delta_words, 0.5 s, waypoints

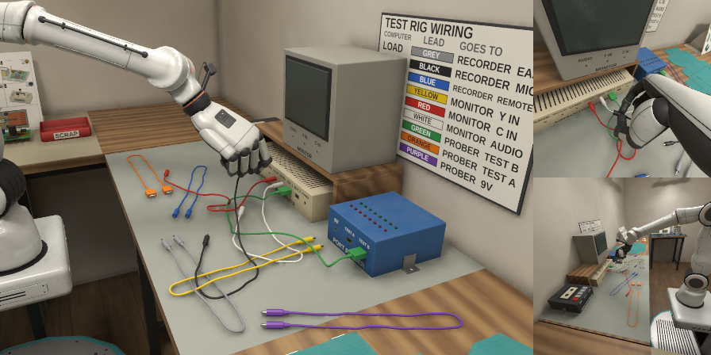R -54 426 1004, 8 94 34, 87 10 -48, 0, tips 25 56 154, 28 81 157, 9 63 91, -14 60 81, -31 59 74. Base. Camera 519, 0 40 92, 100 0 0

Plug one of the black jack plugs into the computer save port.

R left 7 down 6 away 60 cw 12 tipright 2t504523486i502477485m500501499r499501498l501500500 B500500500
